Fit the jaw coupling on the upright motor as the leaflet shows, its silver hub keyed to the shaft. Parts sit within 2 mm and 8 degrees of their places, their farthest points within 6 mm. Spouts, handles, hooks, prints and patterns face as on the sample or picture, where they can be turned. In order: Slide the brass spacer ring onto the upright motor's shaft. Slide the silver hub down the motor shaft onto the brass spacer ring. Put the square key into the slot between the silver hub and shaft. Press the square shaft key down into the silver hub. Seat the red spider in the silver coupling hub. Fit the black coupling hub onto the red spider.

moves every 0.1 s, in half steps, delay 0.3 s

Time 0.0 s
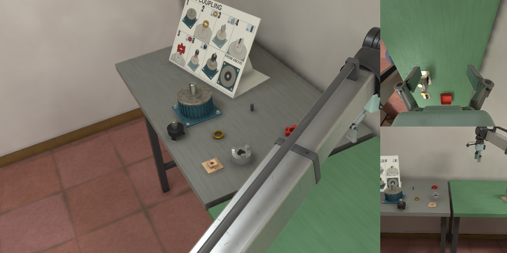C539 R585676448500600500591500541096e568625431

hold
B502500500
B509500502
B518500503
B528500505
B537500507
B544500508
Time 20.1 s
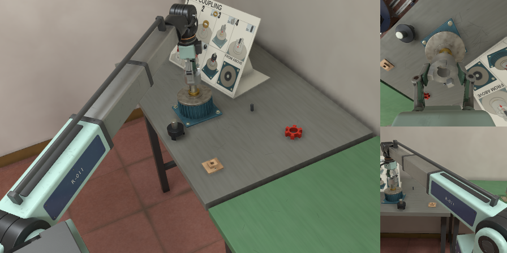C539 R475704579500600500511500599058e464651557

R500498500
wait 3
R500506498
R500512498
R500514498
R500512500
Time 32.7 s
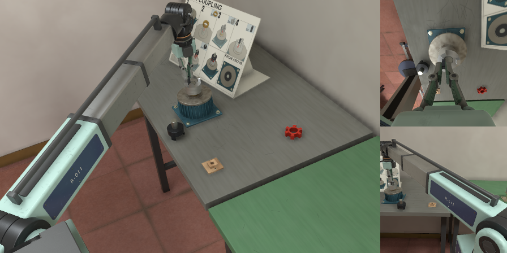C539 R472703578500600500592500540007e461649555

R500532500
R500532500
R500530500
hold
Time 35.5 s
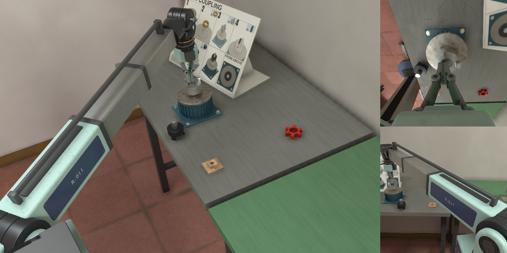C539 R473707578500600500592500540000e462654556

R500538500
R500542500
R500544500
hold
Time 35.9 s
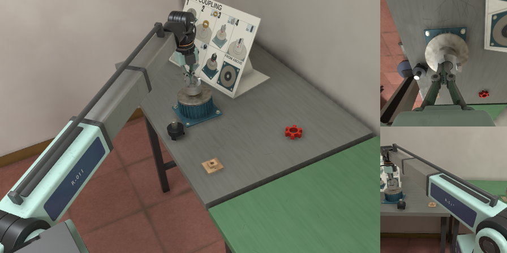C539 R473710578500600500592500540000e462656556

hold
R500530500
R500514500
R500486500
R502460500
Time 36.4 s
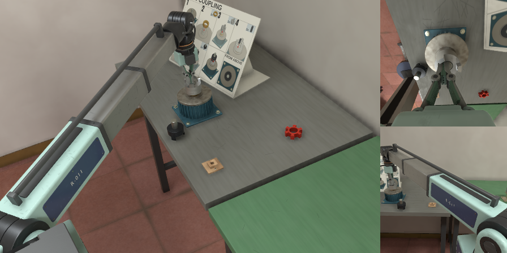C539 R473710578500600500592500540000e462656556

R513446493
R529450483
R558474468500502500500
R586488454500504500540
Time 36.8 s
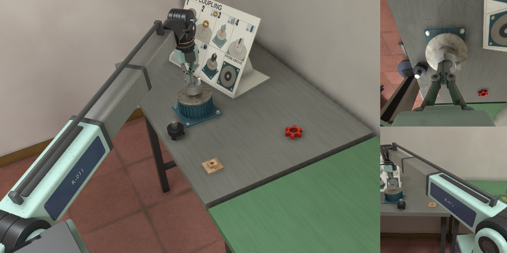C539 R473705578500600500592500540000e463651556

R606498441500506500540
R615508437500508500540
R617516437500508500540
R616520435500508500540
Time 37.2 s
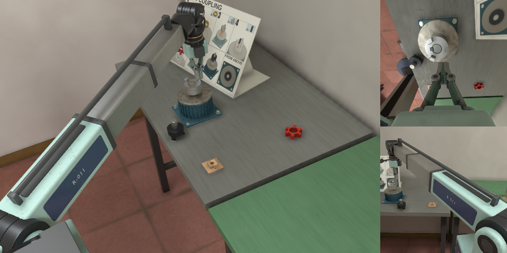C539 R486701571500600500593500538000e474648549

R616524435500508498538
R615528437500508498500
R615534437500508498500
R613538438500510500500
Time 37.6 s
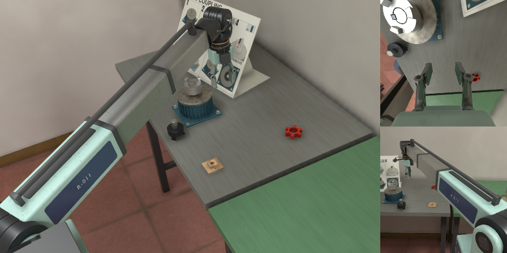C539 R507704559500600500594500533075e493651539

R611542438500510500500
R610546440500508500500
R608554441500508498500
R604562442500508498500
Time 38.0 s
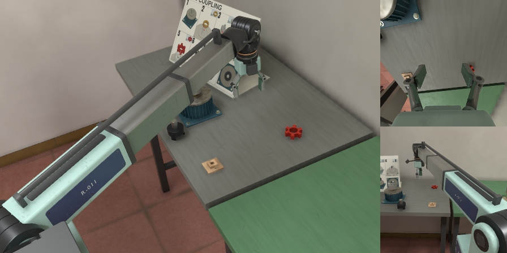C539 R527711548500600500596500528078e511656530

R598570445500508500500
R589578451500506500500
R571576461
R551568472
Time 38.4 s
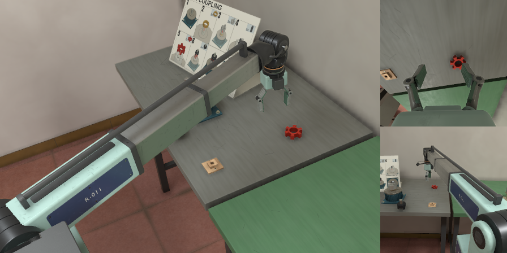C539 R546721538500600500597500523078e528665521

R529546483
R515528493
R503512497
R500504500
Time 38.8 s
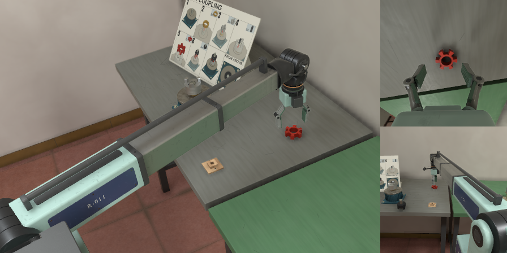C539 R557733532500600500598500522078e538676516

hold
hold
R500510500
R500518500
R500530500
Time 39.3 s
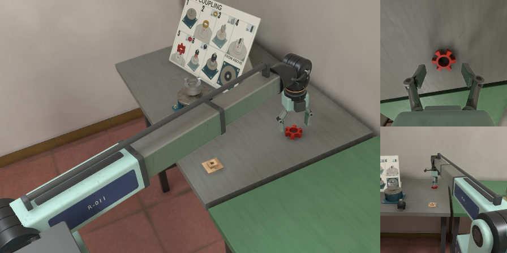C539 R557735532500600500598500522078e538678516

R500532500
R500530500
R500520500
R500510500
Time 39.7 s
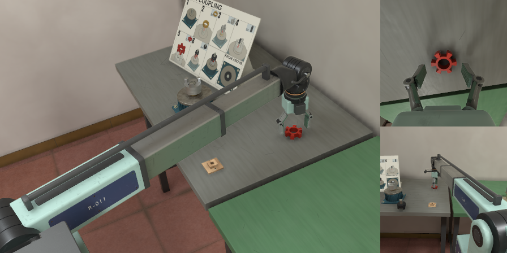C539 R557739532500600500598500522078e538681516

hold
R500500500500500500469
hold
hold
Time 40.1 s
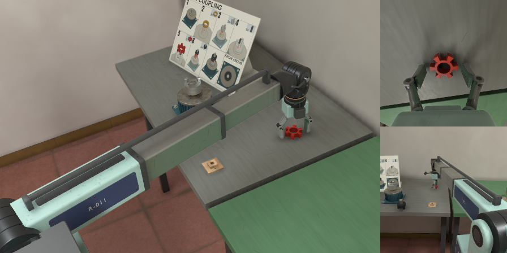C539 R557742532500600500598500522078e538684516

R500500500
hold
hold
hold
hold
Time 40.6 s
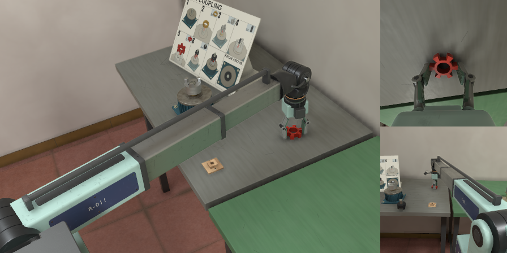C539 R557742532500600500598500522057e538684516

R500488500
R498470500
R491438504
R482414510500502500500
R464398521500506500500
R447394530500510500500
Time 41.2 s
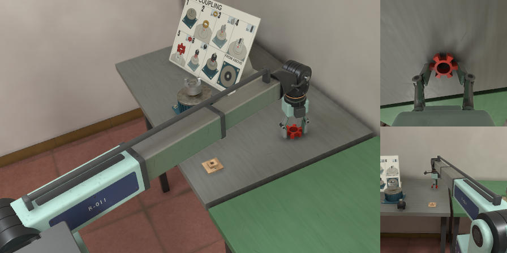C539 R557737532500600500598500522057e538679516

R429402541500512500500
R416414548500514500500
R405428552500514500500
R398438556500514500500
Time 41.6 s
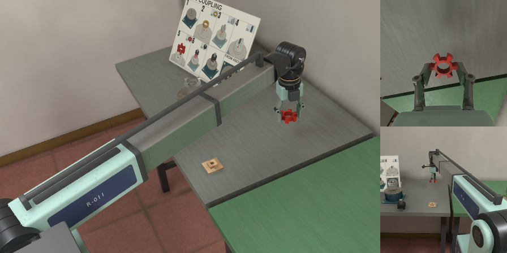C539 R550721536500600500598500518057e530663520

R394448559500514502500
R391458562500514502500
R389466562500514502500
R387474562500514500500
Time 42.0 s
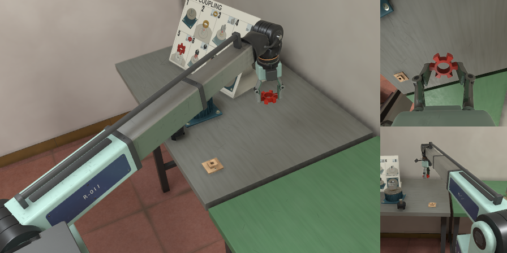C539 R531707546501600500600499508057e514653528

R387480562500512500500
R387484564500512500500
R385488565500512500500
R385494565500514502500
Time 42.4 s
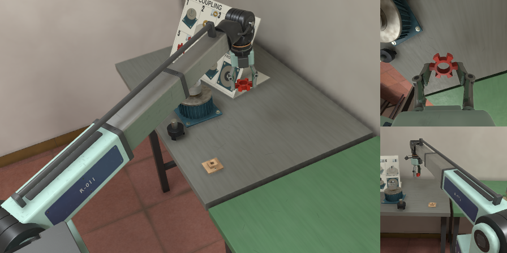C539 R514702556500600500600500501057e496648538

R385502563500512502500
R388508560500510502500
R403514553
R423516542
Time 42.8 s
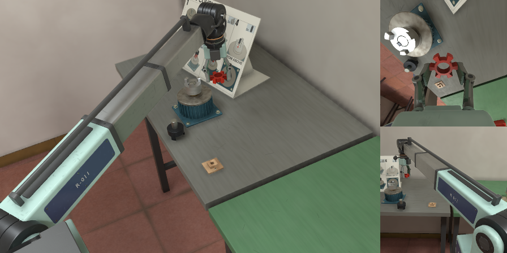C539 R493700568500600500600500493057e478647548

R451514527
R473510516
R489506507
R497502503
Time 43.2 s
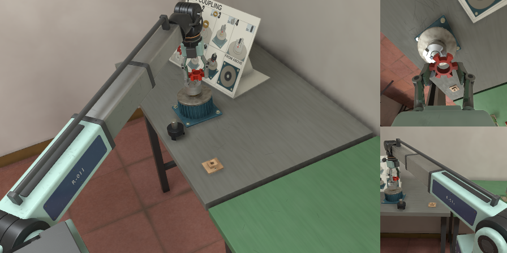C539 R477702576500600500599500489057e465649555

hold
hold
hold
R502508500
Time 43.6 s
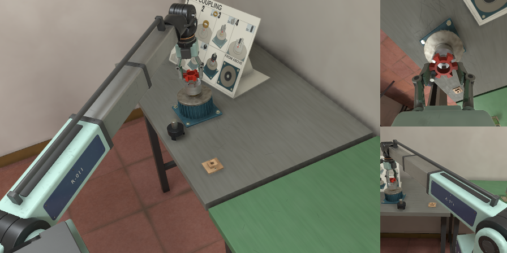C539 R474703578500600500599500489057e464650556

R502514498
R502516498
R500514500
R500514500
R500514500
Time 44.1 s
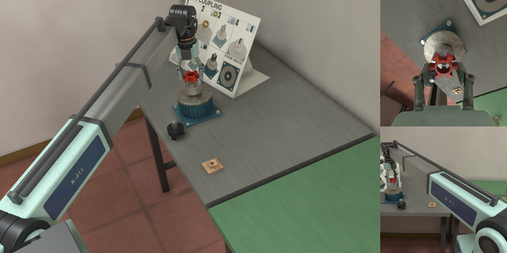C539 R475705578500600500599500489057e464651555

R500518500
R500524500
R500528500
R500528500500498500500
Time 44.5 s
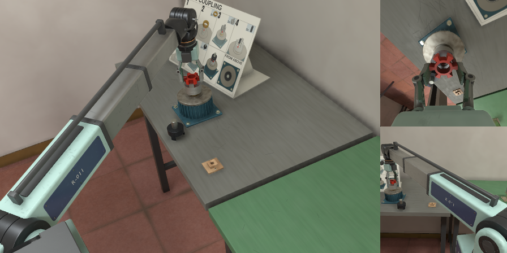C539 R475707578500600500599500489057e464653555

hold
R500516500
hold
hold
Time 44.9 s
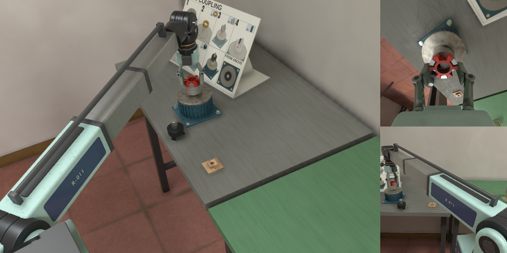C539 R475710578500600501599500490057e464656555

R500508500
R500502500498500500513
hold
R500500500
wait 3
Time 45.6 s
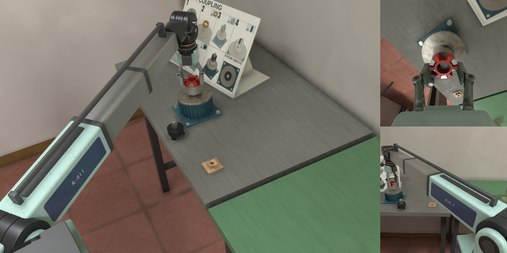C539 R475710578500600500599500490064e464656555

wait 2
R500490498
R497476495
R484460475
R471454453500500500472
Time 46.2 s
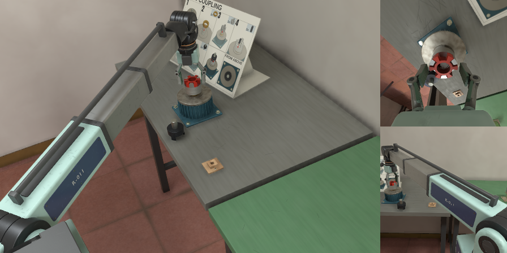C539 R475710578500600500599500490070e464655555

R455470426
R447494409
R441524403500502500500
R444546406
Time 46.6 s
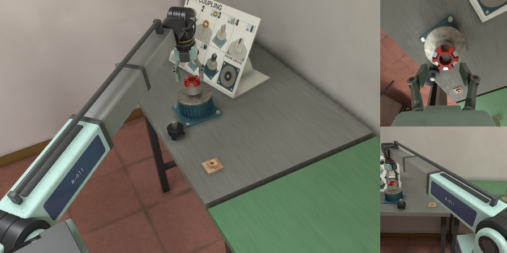C539 R470702571500600500599500490070e460649548

R451566419
R460578433
R471576451
R481564469
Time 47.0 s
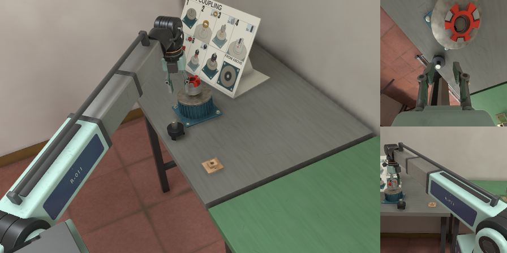C539 R461709554500600500599500489042e450655532

R490542484
R497524495
R500512498
hold
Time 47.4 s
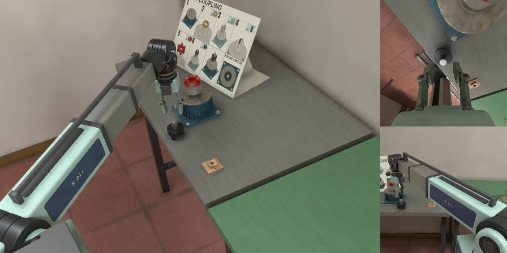C539 R457720547500600500599500489042e446665525

hold
hold
R500512498
R502526498
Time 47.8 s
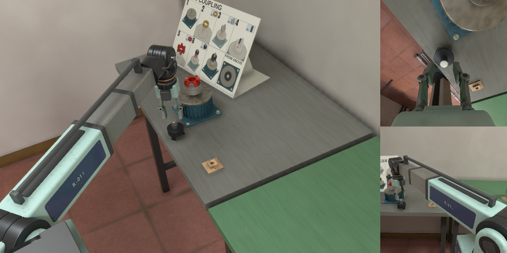C539 R456722547500600500599500489042e446667524

R502542498
R502546500
R500540500
R500526500
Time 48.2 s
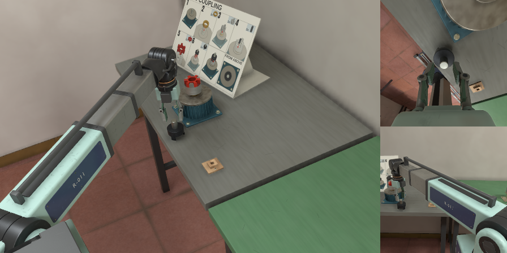C539 R457727547500600500599500489042e446670524

R500512500
hold
R500502500
R500502500500500500468
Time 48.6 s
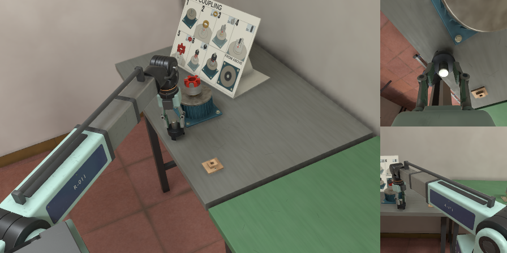C539 R457732547500600500599500489042e446675524

hold
R500500500
hold
hold
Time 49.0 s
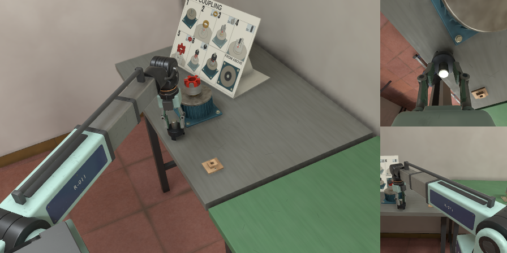C539 R457732547500600500599500489029e446675524

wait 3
R500486500
R500468500500502500500
R501436504500510500500
R501412506500520500500
R507396513500532500500
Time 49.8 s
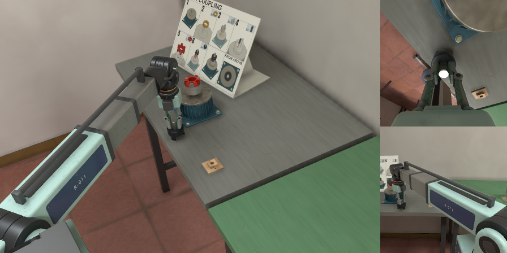C539 R457731547500600500599500489021e446673524

R510394518500540500500
R516398527500546500500
R520406534500548500500
R524412544500548500500
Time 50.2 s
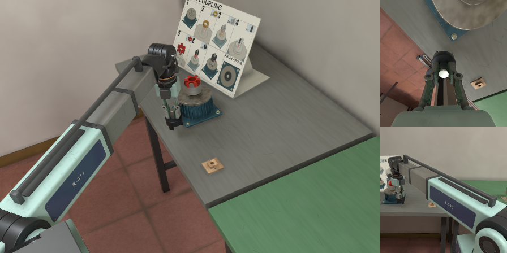C539 R457716548500600500597500475021e447660526

R528420553500546500500
R534430562500546500500
R539442571500546500500
R544458578502546500500
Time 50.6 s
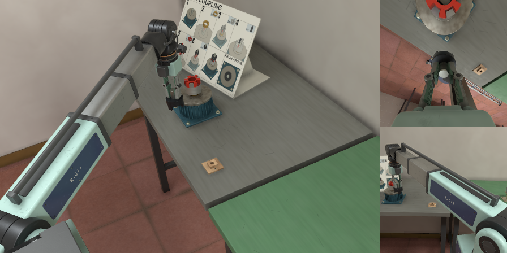C539 R461700555500600500586500449021e451646534

R545472582502544500500
R544490578500532500500
R538506569500518500500
R527514547
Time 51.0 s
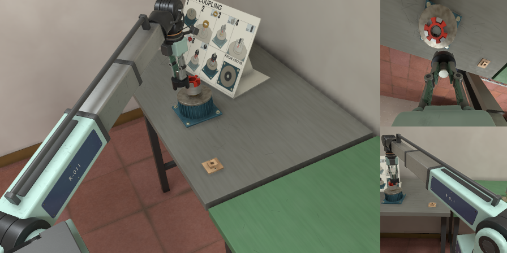C539 R468691567500600500568500426021e459639547

R514514526
R506506509
hold
hold
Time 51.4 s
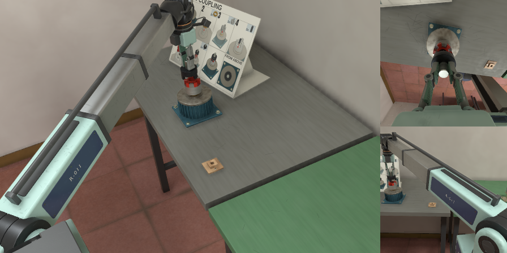C539 R474693579500600500559500419021e464640557

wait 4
R500496498
hold
hold
R499502496500502500500
R499508496
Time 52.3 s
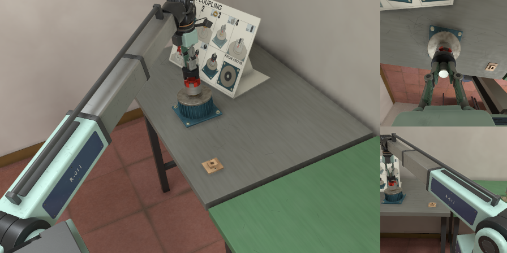C539 R475693579500600500559500419021e464641557

R499512496
R500510498
R500510500
R500512500
R500518498
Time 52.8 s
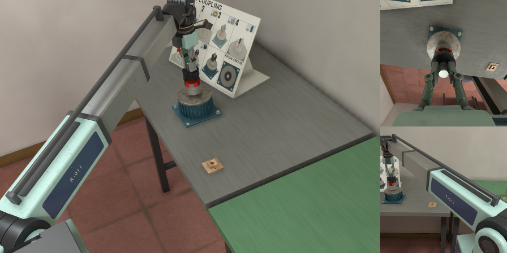C539 R475695579500600500558500419021e464643557

R500524498
R500534500
R500542500
R500544498
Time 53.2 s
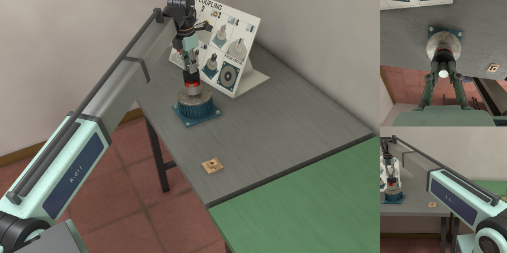C539 R475696579500600501559500419021e464644557

R500546498
hold
hold
hold
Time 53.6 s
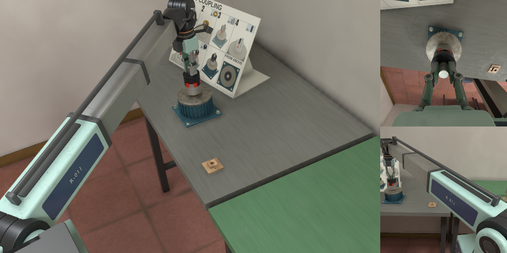C539 R475699579500600501558500419021e464647557

R500524498
R500516498
R500506498
R500502498500500500512
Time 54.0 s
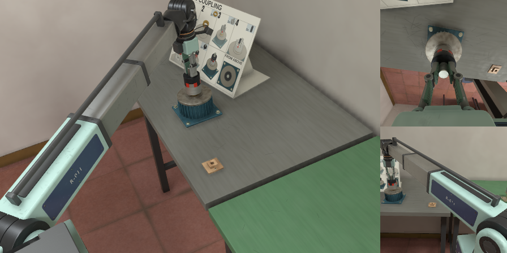C539 R475700579500600500558500419021e464647557

R500500498
hold
hold
hold
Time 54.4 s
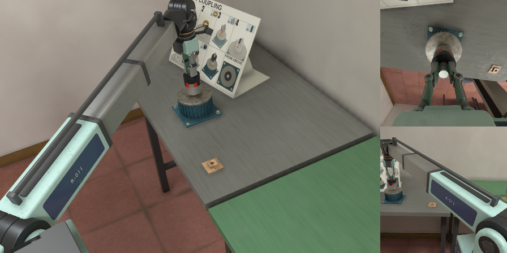C539 R475700579500600500558500419025e464647556

hold
R500498500
R500490500
R500476500
R498454498
R497432495
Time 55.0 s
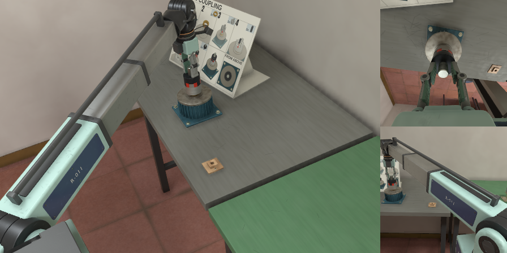C539 R475700579500600500558500419033e464646556

R489422480
R482426465
R478446456
R480466457
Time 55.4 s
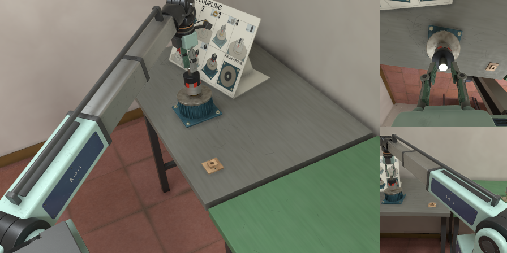C539 R474691578500600500558500419033e463637555

R485484469
R492494481
hold
R500500498
